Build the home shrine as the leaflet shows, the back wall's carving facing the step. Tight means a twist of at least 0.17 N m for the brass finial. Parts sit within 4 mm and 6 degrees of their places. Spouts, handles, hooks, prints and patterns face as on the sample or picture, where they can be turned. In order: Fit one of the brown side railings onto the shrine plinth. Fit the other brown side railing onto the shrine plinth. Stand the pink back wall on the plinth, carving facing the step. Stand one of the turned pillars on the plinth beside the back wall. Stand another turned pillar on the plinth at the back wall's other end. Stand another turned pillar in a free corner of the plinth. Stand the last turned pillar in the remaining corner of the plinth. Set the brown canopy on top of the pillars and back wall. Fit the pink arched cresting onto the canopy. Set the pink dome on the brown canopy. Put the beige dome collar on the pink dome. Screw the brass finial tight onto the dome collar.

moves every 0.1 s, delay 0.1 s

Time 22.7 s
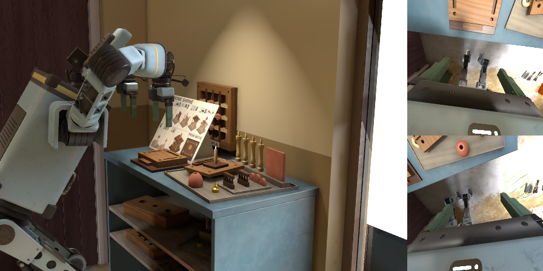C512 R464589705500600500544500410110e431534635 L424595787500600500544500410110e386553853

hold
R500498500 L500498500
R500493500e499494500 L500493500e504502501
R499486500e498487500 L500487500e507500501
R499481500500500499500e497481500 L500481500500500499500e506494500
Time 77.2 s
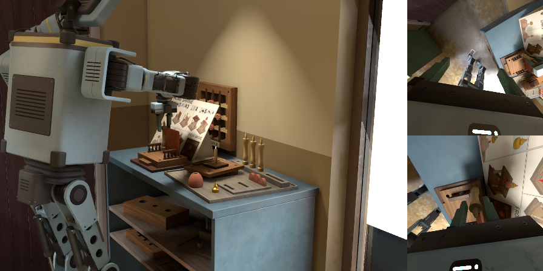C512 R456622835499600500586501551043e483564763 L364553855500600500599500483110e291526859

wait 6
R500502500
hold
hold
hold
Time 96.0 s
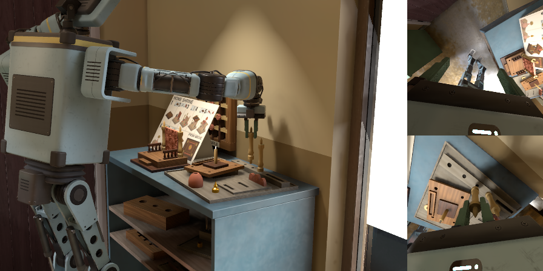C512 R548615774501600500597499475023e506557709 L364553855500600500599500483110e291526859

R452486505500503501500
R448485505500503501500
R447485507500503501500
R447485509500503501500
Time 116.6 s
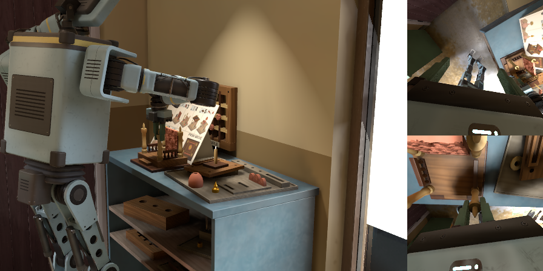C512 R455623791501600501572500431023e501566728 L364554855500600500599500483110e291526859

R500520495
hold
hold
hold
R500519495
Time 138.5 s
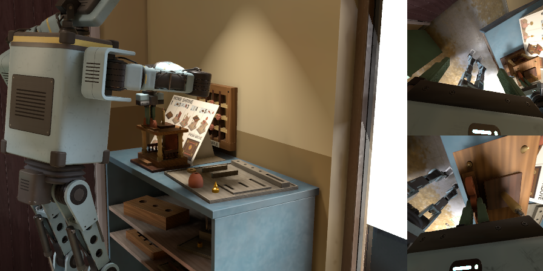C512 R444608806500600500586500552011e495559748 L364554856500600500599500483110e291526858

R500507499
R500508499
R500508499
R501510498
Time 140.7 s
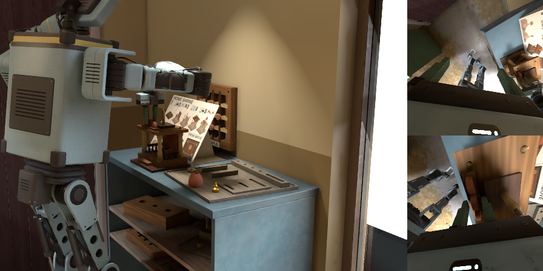C512 R444606806499600500586501552032e495558747 L364554856500600500599500483110e291526859

R500462499500499500540
R503467492500496500500
R507479483499493500500
R511496473499489500500
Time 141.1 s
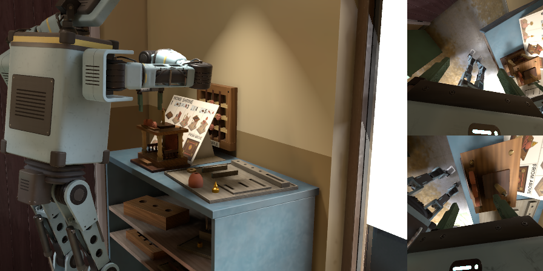C512 R445592803499600500583500555080e496551747 L364554856500600500599500483110e291526859

R514511465500485500500
R516518460500483500500
R517519458500482500500
R518520458500481500500e513506450
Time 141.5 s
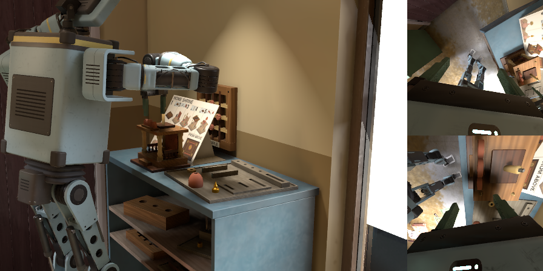C512 R450595790500600500571500570080e502553734 L364554856500600500599500483110e291526859

R519520459500481500500
R521520460500482500500
R522519461500482501500
R523519462500482501500
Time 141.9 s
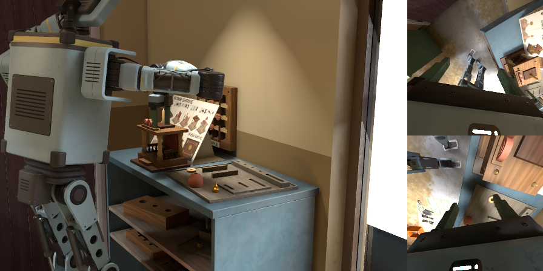C512 R460605770500600501546499589080e506556711 L364554856500600500599500483110e291526859

R524520462500481500500
R524520463500481500500
R526519464500482500500
R527519465500482499500
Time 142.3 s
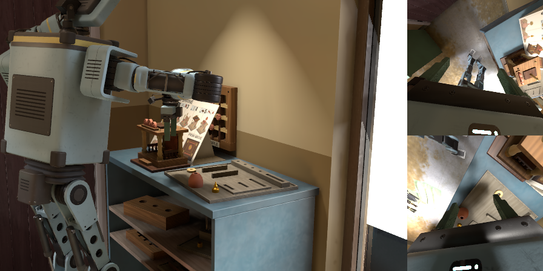C512 R470614754499600501520500598080e503555686 L364554856500600500599500483110e291526859

R528519466500481499500
R530520466501481500500
R531520467501482500500
R529519470500483499500
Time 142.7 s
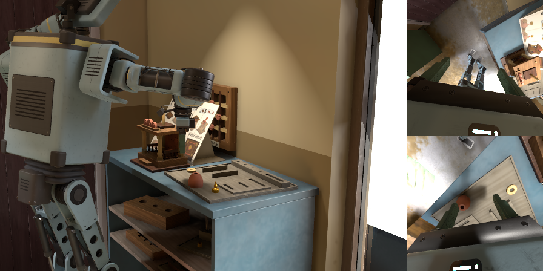C512 R483623738500600501492499600080e495551665 L364554856500600500599500483110e291526859

R525519474500485499500
R519523481500489500500
R512527488500493500500
R505524494
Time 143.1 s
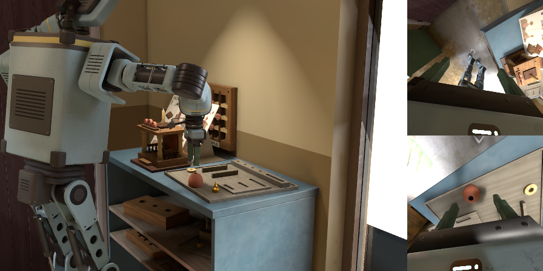C512 R492632728500600500473500596080e489547657 L364554856500600500599500483110e291526859

R502516498
R500507500
hold
R499500500500499500500
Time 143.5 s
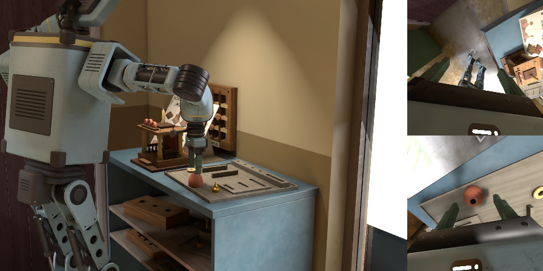C512 R493638727500600500472500596080e490548658 L364554856500600500599500483110e291526859

hold
hold
R502508499500501500500
R503516497
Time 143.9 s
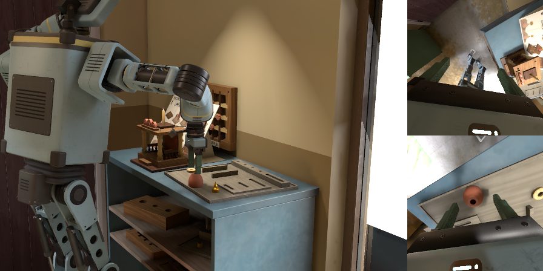C512 R493638727500600501471499596080e490548658 L364554856500600500599500483110e291526859

R502523497
R501526498
R500523499
R500517500
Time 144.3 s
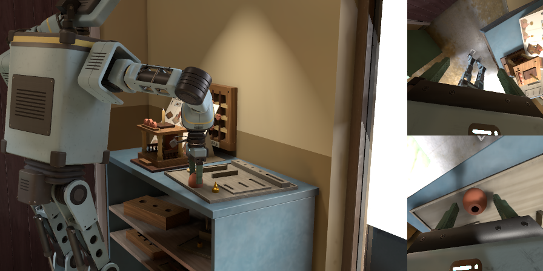C512 R494649726500600500471500596080e492551660 L364554856500600500599500483110e291526859

R500509500
hold
hold
R500499500499501500460
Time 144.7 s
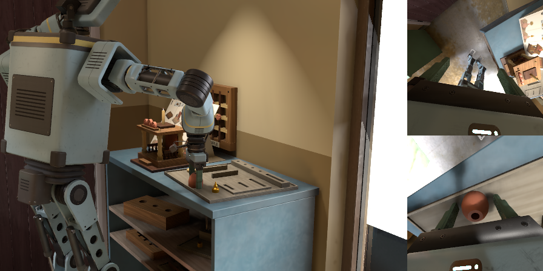C512 R494652726500600501471499596080e493553662 L364554856500600500599500483110e291526859

R501500500499501500460
R501500500500500500460
R500500500500500500460
R499500500500500500490
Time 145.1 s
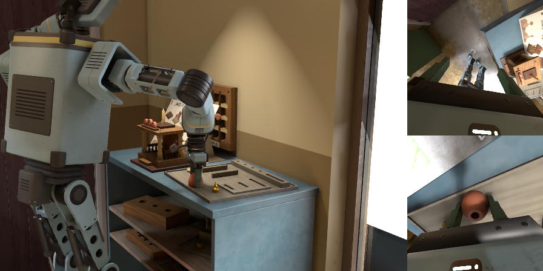C512 R494652726500600500472500596055e493553662 L364554856500600500599500483110e291526859

R500500500500500500490
R500500500500500500490
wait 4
R500490501
R499480503
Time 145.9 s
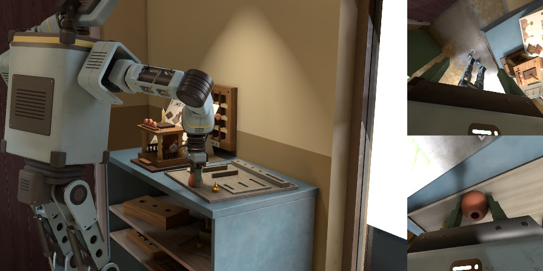C512 R494652726500600500472500596055e493553662 L364554856500600500599500483110e291526859

R496474510
R492472518
R489471527
R486471534
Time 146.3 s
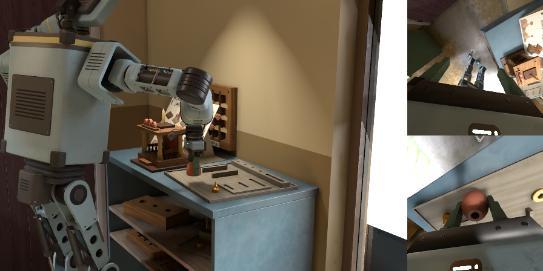C512 R492641730500600500472500596055e492551661 L364554855500600500599500483110e291526859

R484471538
R483470541e516508534
R483470541e517504539
R484469541
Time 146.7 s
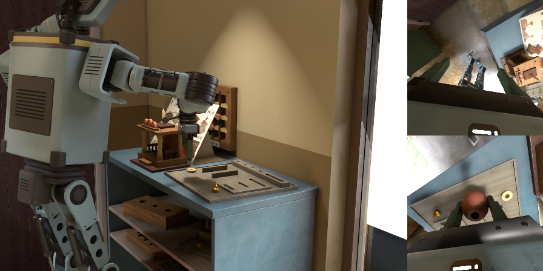C512 R485627749500600500472500596055e498555672 L364554856500600500599500483110e292526859

R483470540
R483469541
R483470540
R483469541500499500500
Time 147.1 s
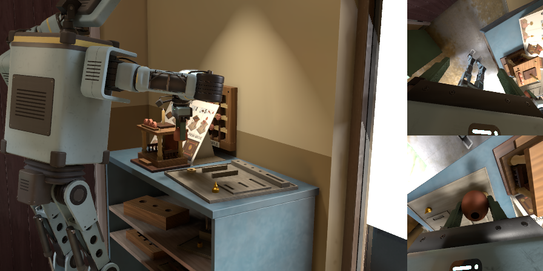C512 R477613766500600500472500596055e504556691 L364554856500600500599500483110e292526859

R484469541
R484470540500500499500
R483470541e496487550
R483469541e493484549
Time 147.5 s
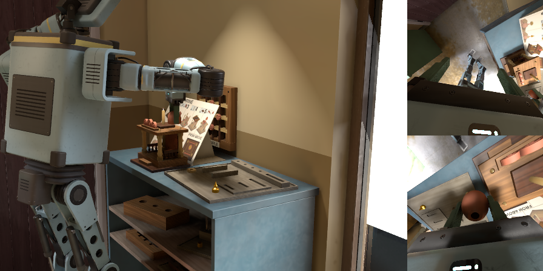C512 R470600784500600500472500596055e506554713 L364554856500600500599500483110e292526859

R483469541e490484547
R483471541e487485545
R484473541
R484479539
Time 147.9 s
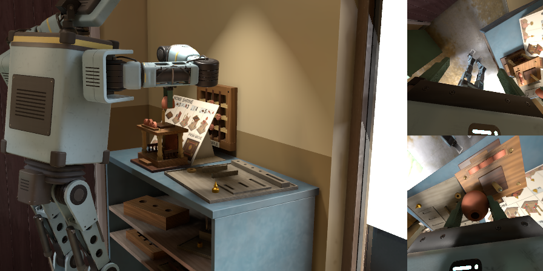C512 R463586802500600500472500596055e502547734 L364554856500600500599500483110e292526859

R487495531
R491508523
R495514512
R499513504
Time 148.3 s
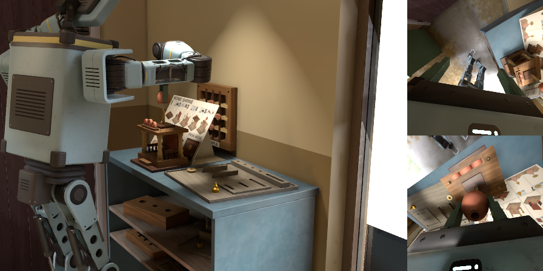C512 R457586814500600500472500596055e496545748 L364554856500600500599500483110e291526859

R500508500
hold
hold
hold
hold
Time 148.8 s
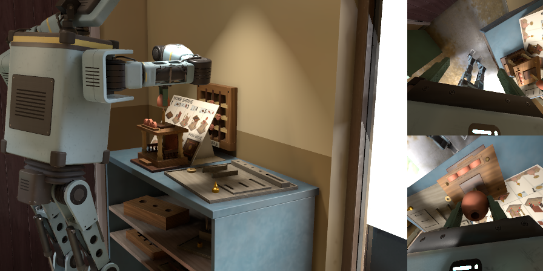C512 R457588814500600500472500596055e495547748 L364554856500600500599500483110e291526859

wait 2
R500504499
R500508498
R500512498
R500514500
R500518500
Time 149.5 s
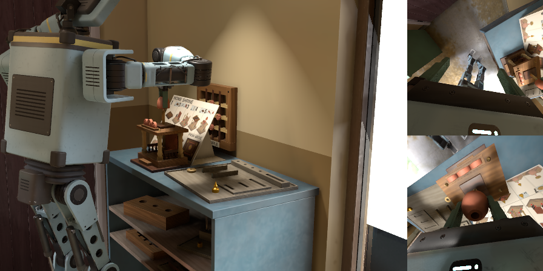C512 R457591814500600500472500596055e496548748 L364554856500600500599500483110e291526859

R500521500
R500525500
R500527500e500510499
R500522500
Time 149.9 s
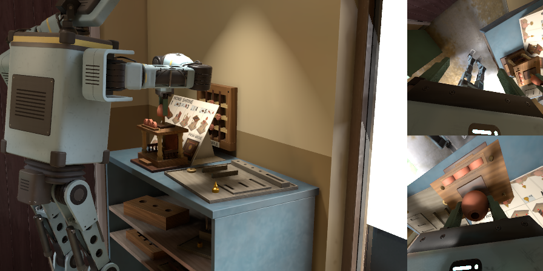C512 R457601814500600500472500596055e496553747 L364554856500600500599500483110e291526859

R500515500
R500510499
R500508499
R500505500
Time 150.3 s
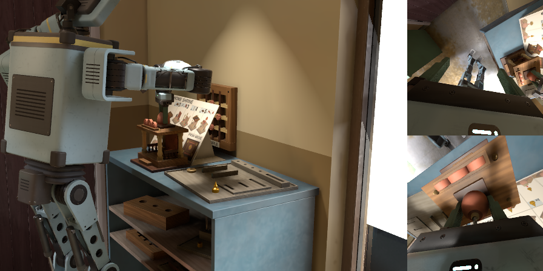C512 R457608814500600500472500596055e496556747 L364554856500600500599500483110e291526859

hold
hold
R500501500499500500526
R500499500
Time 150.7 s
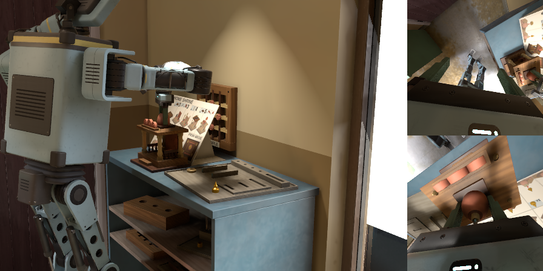C512 R457609814500600500472500596055e496557747 L364554855500600500599500483110e291526859

R500498501
hold
hold
hold
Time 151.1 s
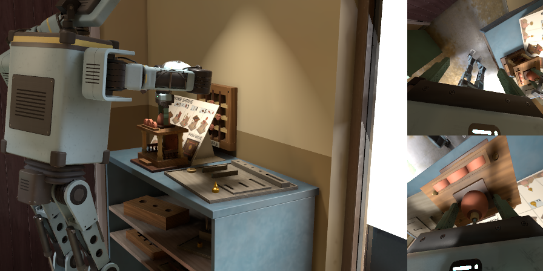C512 R457609814500600500472500596081e496556747 L364554856500600500599500483110e291526859

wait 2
R500491500
R500481500
R500469500
R500462500500501500500
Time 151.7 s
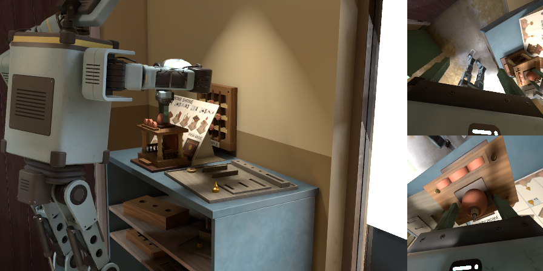C512 R457606814500600500472500596081e496555747 L364554856500600500599500483110e291526859

R502462497500503500500
R506468493500505500482
R512480487500510500500
R516492482500515500500e510494479
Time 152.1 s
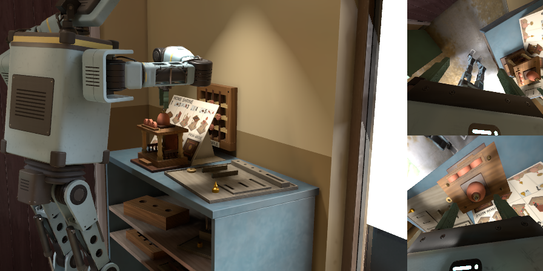C512 R458589813500600500476500597076e496547747 L364554856500600500599500483110e291526859

R518501478500517501500e512498475
R519507477500517500500
R519516477499518500500
R519521477500518500500
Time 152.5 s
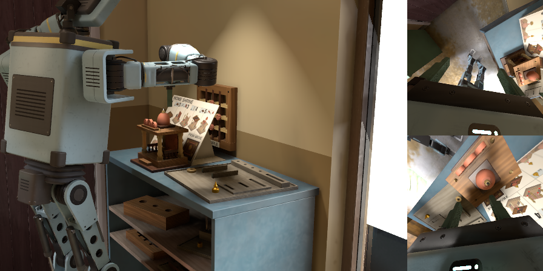C512 R465588805499600500496500600063e501547736 L364554856500600500599500483110e292526859

R519526477500518500500
R519527477500518500500
R519527477500518500500
R519529477500518500500
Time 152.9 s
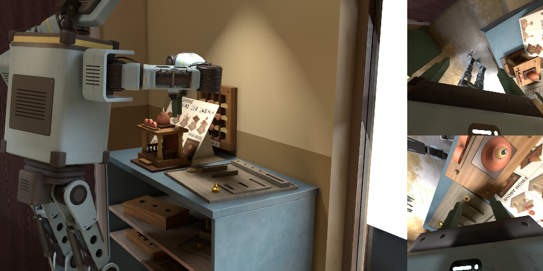C512 R473597795500600500523500597063e505552723 L364554856500600500599500483110e291526859

R519534477500517500500
R518540478500517500500
R517543480500516500500
R515544481500514500500e498511479
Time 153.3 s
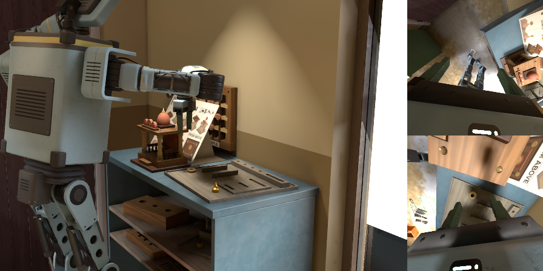C512 R482614784500600501551499586063e506558710 L364554856500600500599500483110e291526859

R513541484500512500500
R510537488500509500500
R506536492500506500500
R504532496500504500500
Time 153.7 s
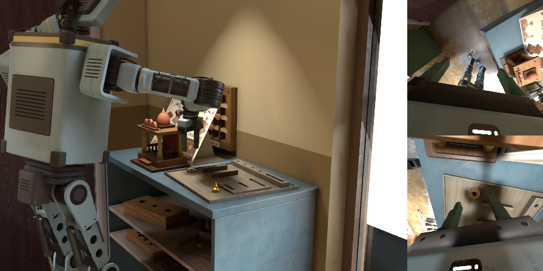C512 R488632777500600500566500575063e504563702 L364554856500600500599500483110e291526859

R501524498
R500515499
R500507500
hold
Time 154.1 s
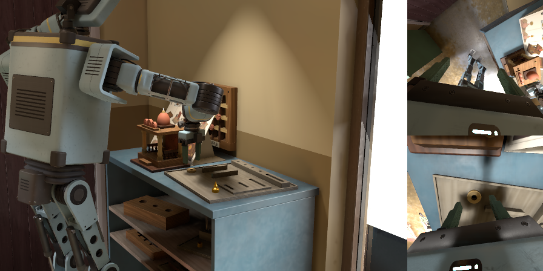C512 R489643776500600500569500573063e504567702 L364554856500600500599500483110e291526859

hold
R500500500
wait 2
R500509498
R500519497
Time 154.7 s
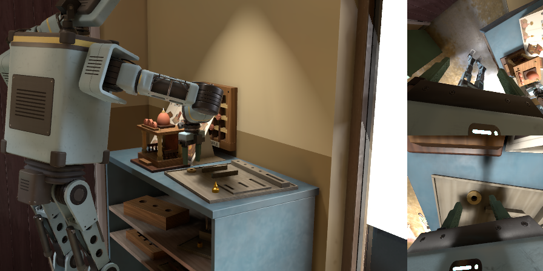C512 R489643776500600500569500573063e503568702 L364554856500600500599500483110e291526859

R499522497
R500518499
R500510500
hold
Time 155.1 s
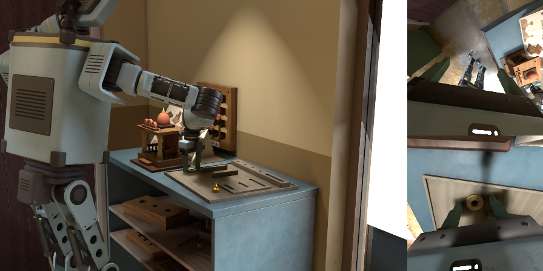C512 R489652775500600500569500573063e503571703 L364554856500600500599500483110e291526859

hold
R500500500500500500460
R500500500500500500460
R500500500500500500460
